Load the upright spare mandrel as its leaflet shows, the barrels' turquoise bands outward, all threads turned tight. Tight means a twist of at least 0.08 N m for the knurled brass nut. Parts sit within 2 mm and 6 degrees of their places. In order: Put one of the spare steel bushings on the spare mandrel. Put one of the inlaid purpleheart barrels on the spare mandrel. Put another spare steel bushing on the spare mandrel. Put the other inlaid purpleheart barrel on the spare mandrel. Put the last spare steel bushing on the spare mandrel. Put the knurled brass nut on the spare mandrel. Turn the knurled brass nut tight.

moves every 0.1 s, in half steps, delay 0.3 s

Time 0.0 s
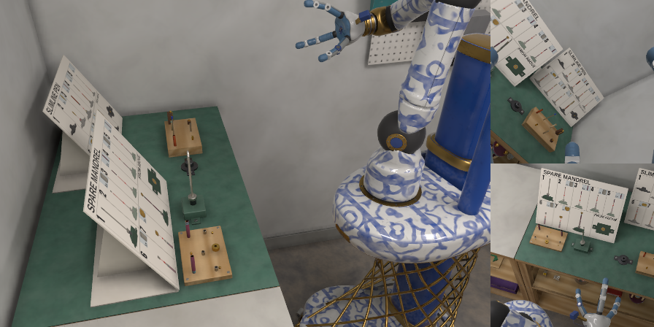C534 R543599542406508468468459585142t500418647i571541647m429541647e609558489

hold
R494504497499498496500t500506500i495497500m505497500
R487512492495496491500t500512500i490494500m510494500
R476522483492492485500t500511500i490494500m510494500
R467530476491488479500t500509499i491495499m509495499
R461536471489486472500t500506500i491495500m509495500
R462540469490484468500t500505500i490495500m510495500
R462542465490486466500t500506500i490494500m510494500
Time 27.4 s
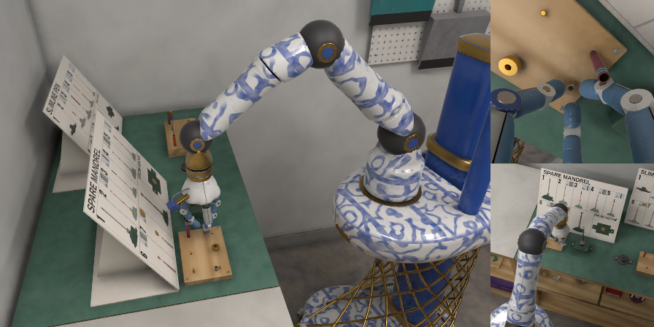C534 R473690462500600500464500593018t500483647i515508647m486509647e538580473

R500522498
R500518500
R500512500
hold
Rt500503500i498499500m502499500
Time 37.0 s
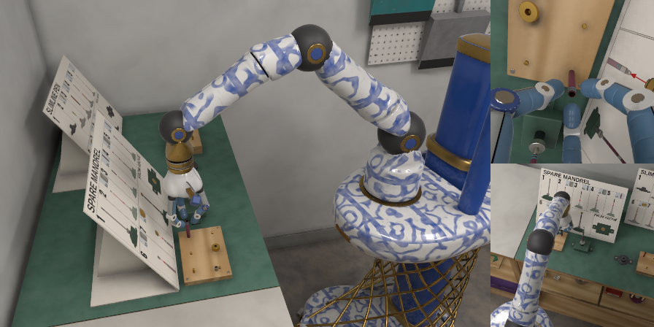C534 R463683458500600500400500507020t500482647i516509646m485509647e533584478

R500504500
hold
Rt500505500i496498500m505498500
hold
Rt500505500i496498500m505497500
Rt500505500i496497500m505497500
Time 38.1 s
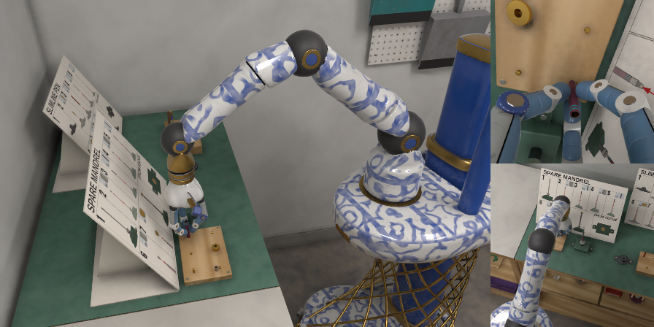C534 R463689458500600500400500507007t500489647i511506647m491505647e531586477

Ri497499498
hold
hold
R500484500
R502468500e509488509
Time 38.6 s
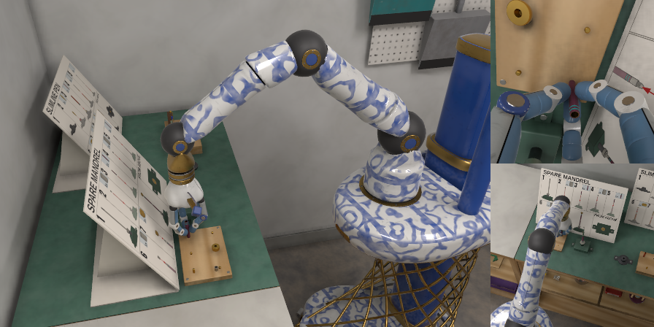C534 R463689458500600500400500507006t500490647i510506647m491505647e531586477

R501446504
R501430510
R499412522
R500404534500498500500
R501402542500496498500
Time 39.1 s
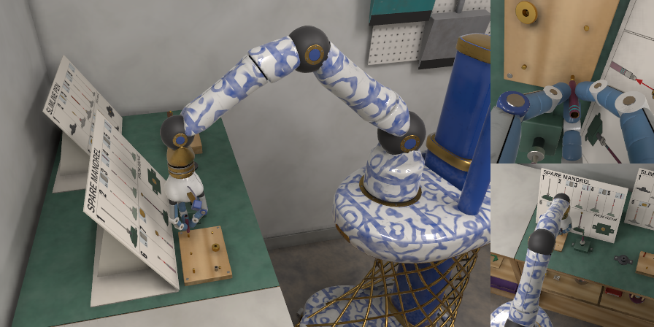C534 R463683458500600500400500507006t500490647i510506647m491505647e533584479

R501402542500496498500
R501402542
R500402544502498500500
R500412550502496500500
R499428556
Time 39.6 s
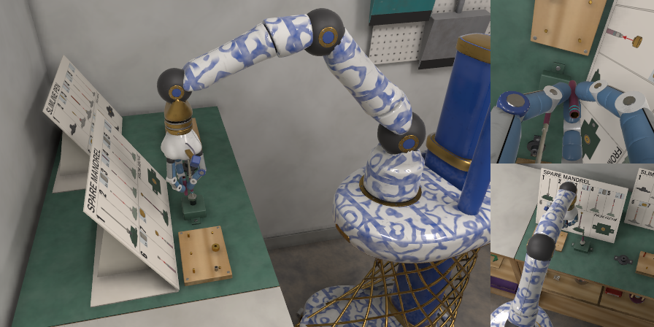C534 R463659467500600499400500505006t500490647i510506647m491505647e540576483

R500454563500498498500
R500478564500498498500
R500502548i498497498m503499498
R500516528
R500514512
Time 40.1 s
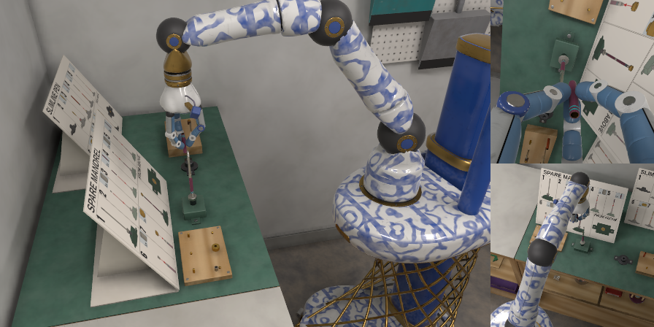C534 R463639480499600500400499503006t500490647i510506647m491505647e544573488

hold
hold
Ri497499499
R500502498
R502508496
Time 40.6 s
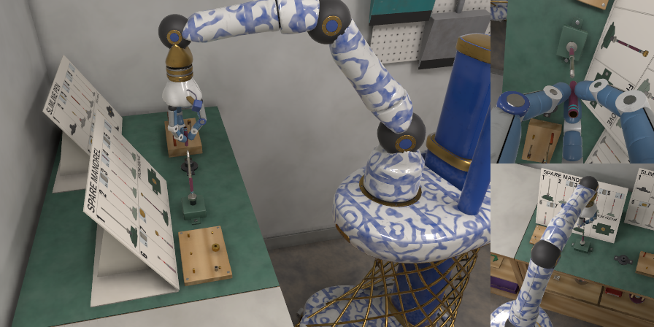C534 R463640488500600500400500502006t500490647i511505646m492505646e544573490

R504516497
R504516499
R500512502
R498510502
R498510502
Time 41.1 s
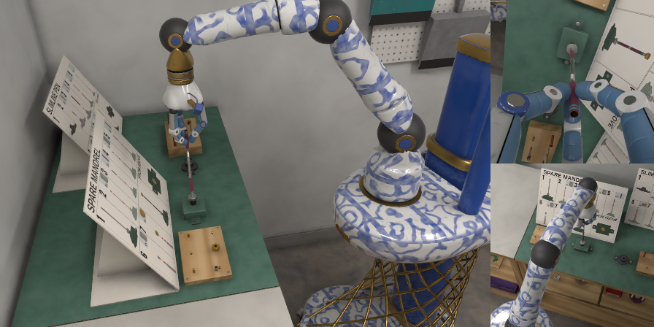C534 R463643487500600500400500502006t500490647i511506646m491505646e544573490

R500510502
R502510500
hold
hold
hold
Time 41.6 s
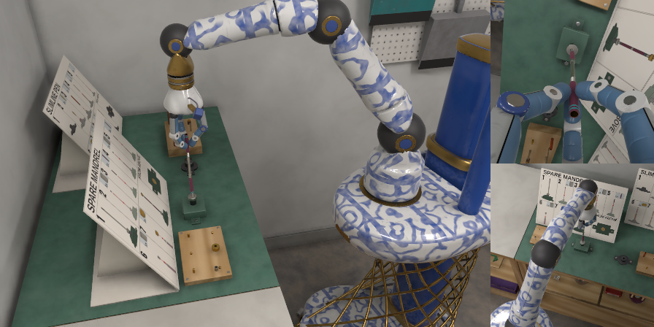C534 R463645488500600500400500502006t500490647i511506646m491505646e544573490

R500510500
R500522500
R498538500
R500550500
R500554500
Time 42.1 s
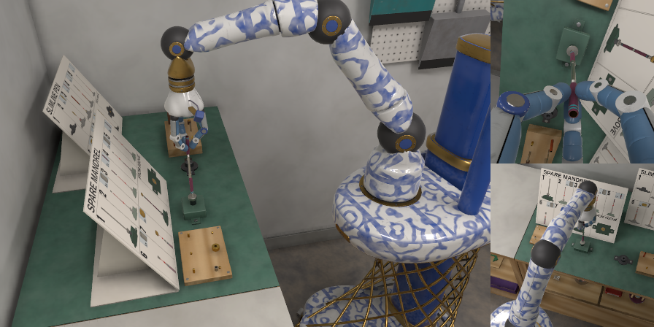C534 R463647487500600500400500502006t500490646i511506646m491505646e544573490

R500550500
R500538498
R500524498i497499499m502499499
R500512500t500501500i499500500m501500500
R500504500t500499500i501500500m500501500
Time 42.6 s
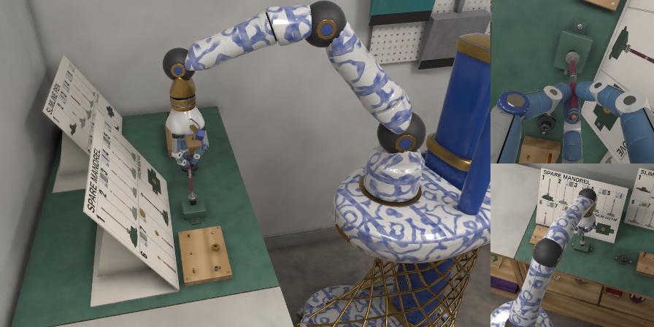C534 R463660488501600500400501502006t500490646i511506646m491505646e542575491

Rt500498500i502500500m499501500
Rt500498500i502501500m498501500
Rt500497500i503502500
Rt500496500i503502500m497502500
Rt500496500i502501500m497502500
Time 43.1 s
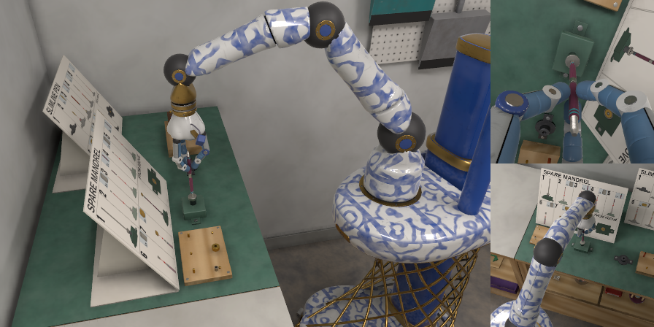C534 R463662487500600500400500502009t500489647i512506647m489507647e541575491

hold
hold
Rm499500500
hold
hold
R500486500
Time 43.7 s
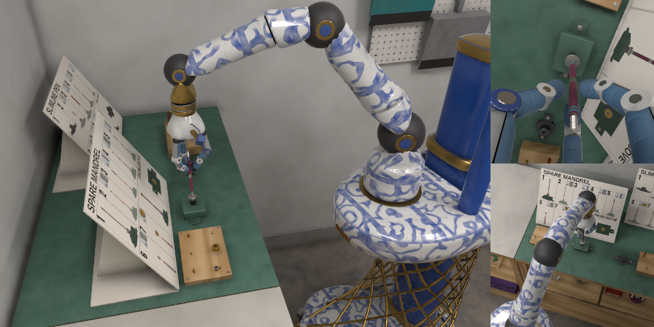C534 R463662487500600500400500502017t500483647i515508647m486509647e541575491

R500470500
R500444500
R502426496
R509428475500504500500
R517448448500510500500
R524488424500514500500
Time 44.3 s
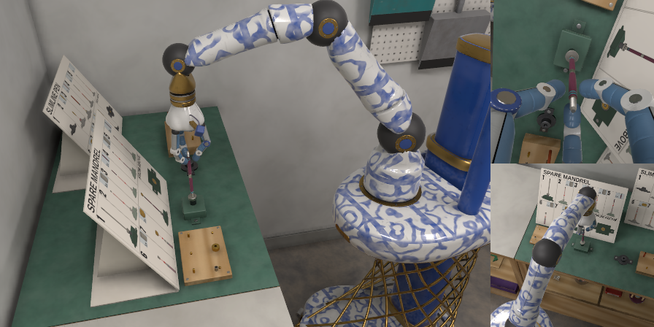C534 R463654487500600500400500502017t500483647i515508647m485508647e542574490

R529526413500516498500
R530554411500516498500
R527566415500514500500
R527570419498514500500
R527570419498514500500e489510474
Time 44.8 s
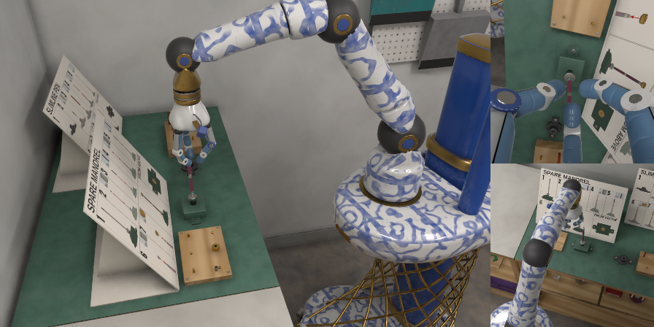C534 R469649471500600500401500513018t500483647i515508647m485508647e547571485

R527572419500514500500
R527570419500514500500
R527570419498514500500
R524570420498514500500
R523570428498512500500
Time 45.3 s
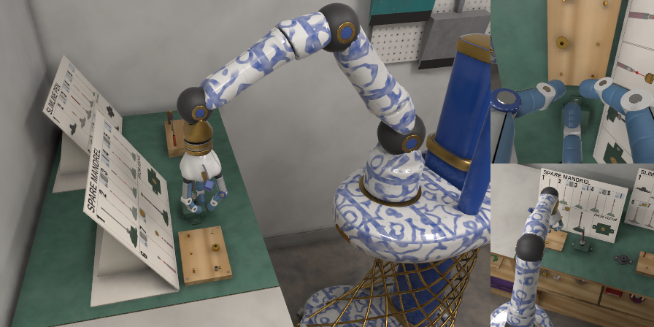C534 R475668450500600501403500525018t500483647i515508647m485508647e546573477

R520564440500510500500
R511552463500506502500
R504540482
R502522496498502500500
hold
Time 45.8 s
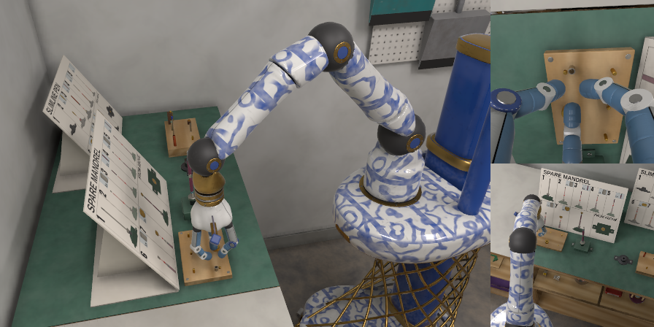C534 R481685432501600501406500535018t500483647i515508647m485508647e541579466

R500500500
hold
R500502500
R500508502
R500518502
R500522500
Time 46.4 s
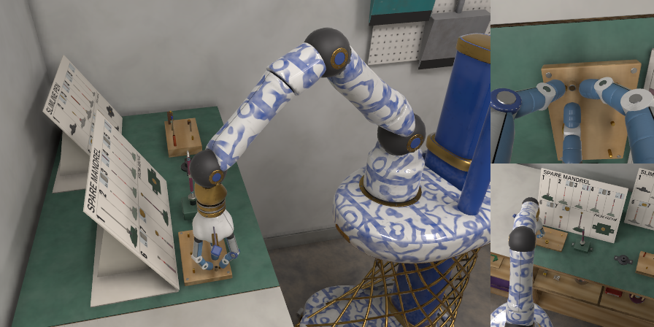C534 R481690430500600500407500536018t500483647i515508647m485508647e540581464

R500520500
R500512500
hold
Rt500503500i498499500m502499500
Rt500505500i496498500m504498500
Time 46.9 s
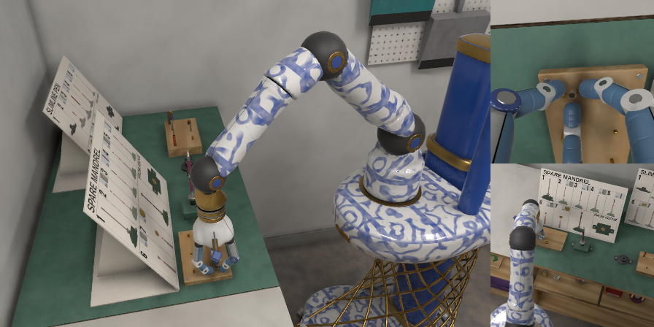C534 R481694431500600500407500536018t500483647i515508647m485508647e538583463

Rt500505500i496498500
Rt500505500i496498500m504498500
Rt500505500i496498500m504498500
Rt500505500i496498500m504498500
Rt500501499i498499499m502499499
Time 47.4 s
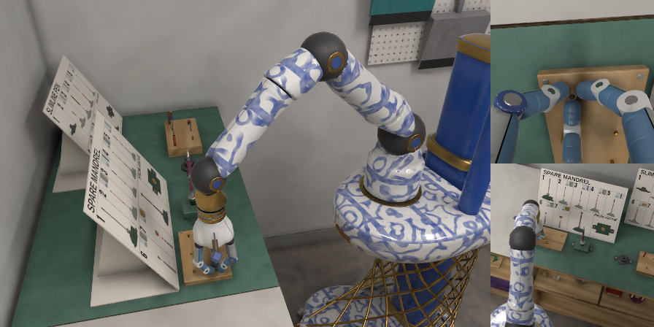C534 R481694431500600500407500536009t500488647i511506647m489506646e538583463

Rt500502498i496498498m503498498
Ri496498497
hold
hold
R500490500
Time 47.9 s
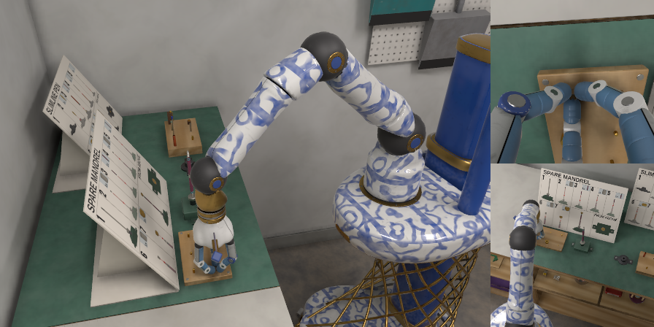C534 R481694430500600500407500536005t500490647i510506647m490505646e538583463

R500474502
R499450508500498500500
R496432518500494500500
R487426539500486500500
R480428560500478500500
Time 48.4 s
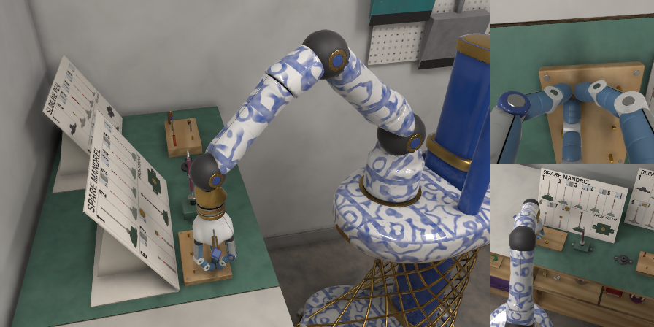C534 R481690431500600500407500536005t500490646i509506646m490505646e539582464

R476428574500474500500
R474428575500474500500
R474430577502474500500
R476432578502474500500
R476430576500474500500
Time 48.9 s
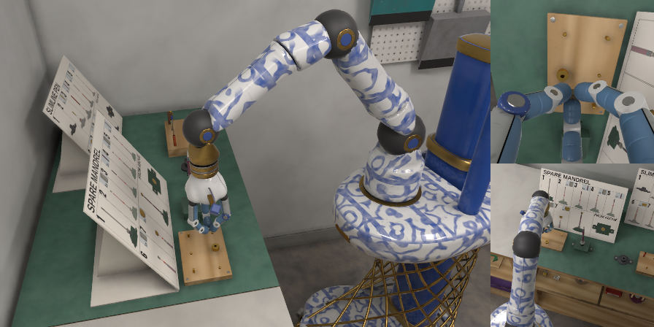C534 R477672444500600499402500521005t500490646i509506646m490505646e544575472

R476430576500474500500i498498499
R476430578502472500500
R476434578502474500500
R476444576502474500500
R474458573500474500500
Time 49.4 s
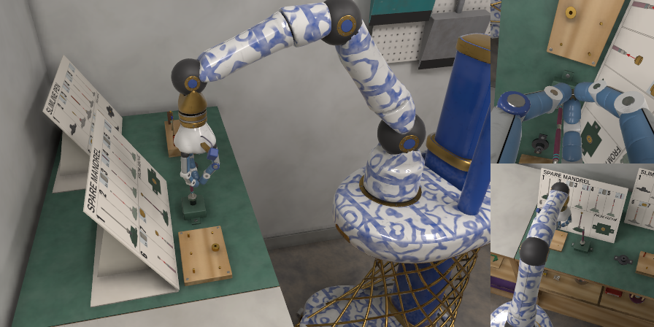C534 R471653464500600499400500497005t500490646i510505646m490505646e548571482

R477476570500474500500
R480492564502476500500
R484506546502484500500
R491516525500492500500
R497514510500496500500
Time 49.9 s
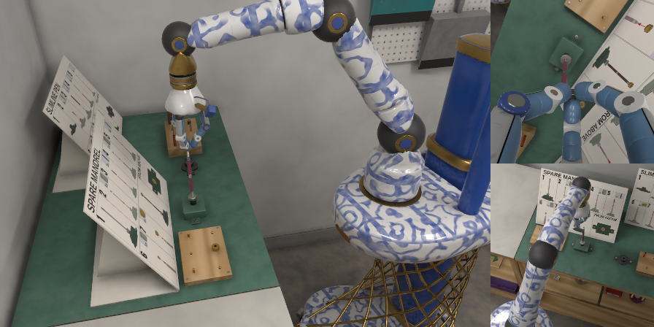C534 R465642483500600499404500473005t500490646i510505646m490505646e546572489

R500506502
R500500500502500500500
R500500500
hold
R502508498
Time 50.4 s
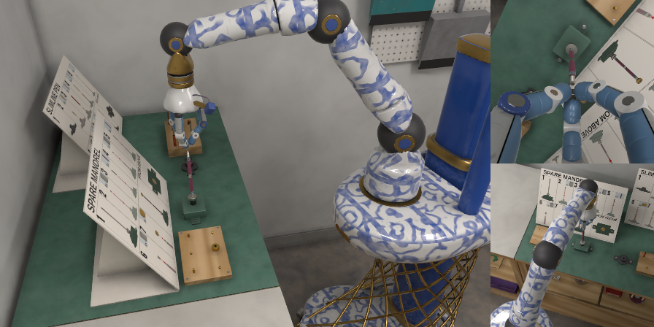C534 R463645488500600500406500467005t500490646i510505646m490505646e544573492

R504516499i497499499m504499498
R502518500e501500508
R500512502
R498510502
R498510500i496498498
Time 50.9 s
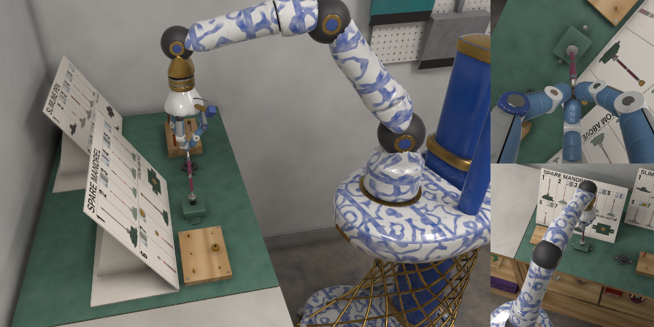C534 R463647487500600500405500467005t500490646i510506647m491506646e544573492

R500510500m503498498
R500508500
hold
hold
hold
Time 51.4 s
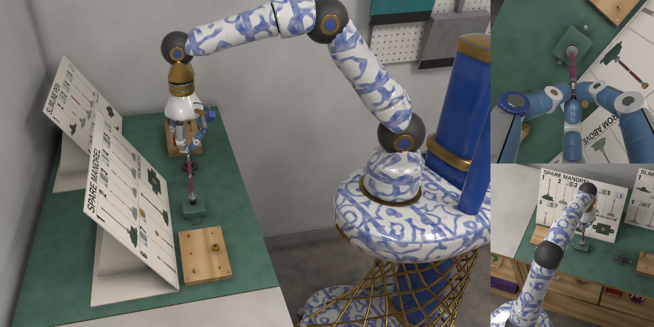C534 R463650488500600500405500467005t500490646i510506647m491506646e543574493

R500506500
R500512500
R500514500
R500514500t500502499i497499498m502499499
Rt500501500i499500500m501500500
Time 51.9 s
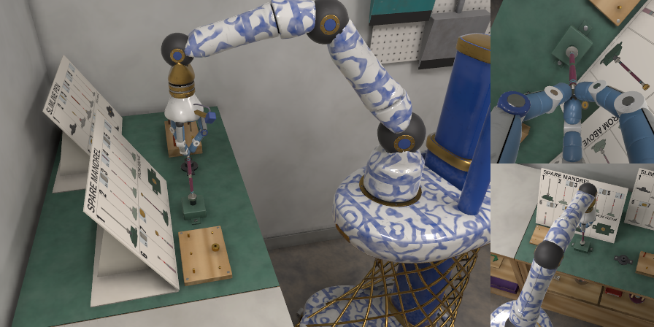C534 R463651488500600500405500467005t500490646i510506647m491506646e543574493

Rt500499500i501500500m499500500
Rt500499500i501501500m499501500
Rt500498500i502501500m498501500
Rt500497500i502501500m498501500
Rt500495500i504502500m496502500
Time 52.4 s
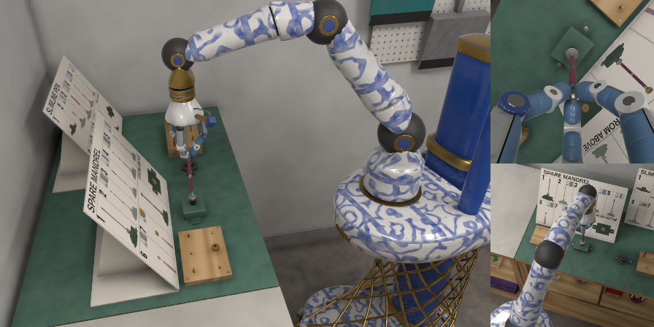C534 R463653488500600500405500467007t500490647i511506647m490506646e543574493

Rt500495500
Ri502501500
hold
hold
hold
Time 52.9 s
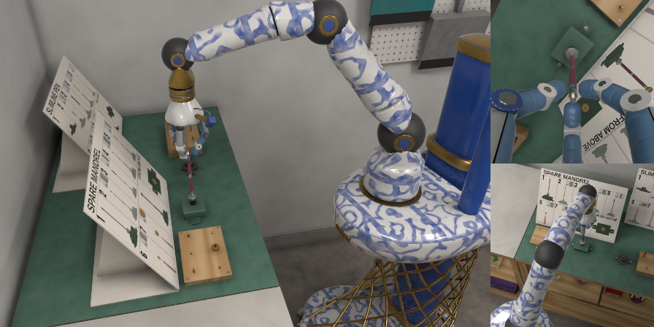C534 R463653488500600500405500467017t500484647i514508647m486508646e543574493

R502484500
R502468498
R511458479500492500500
R520462454500482500500t500497500i503502500m497502500
R529494431500472500500t500495500i504503500m495503500
R533534420500464500500
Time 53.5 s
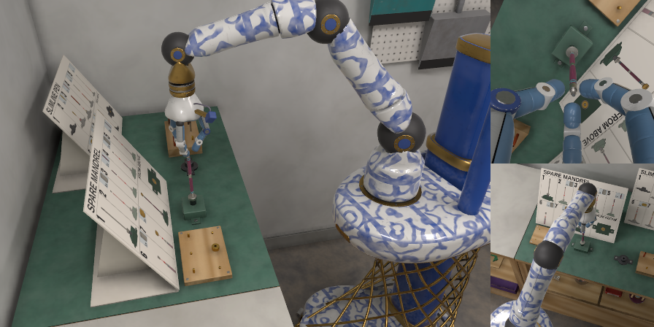C534 R463649487500600500406500467018t500483647i515508647m486508646e544574493

R532566422500464500500
R532580427500464500500
R529584433500466500500i501500500
R527586433498466500500
R527586433498466500500
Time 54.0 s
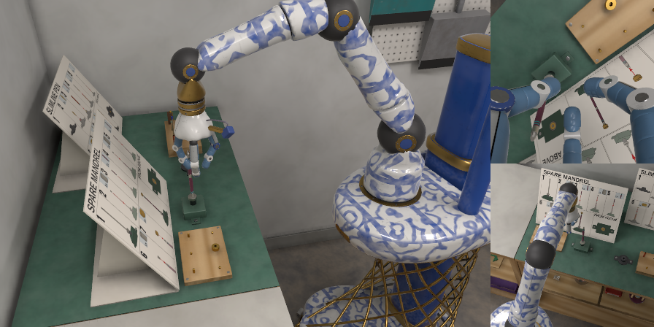C534 R471655469500600500418500443028t500478647i518511647m481511646e548571488

R529586435500466500500
R526582443500470500500
R520574454500474500500
R512558471498484502500
R506542487
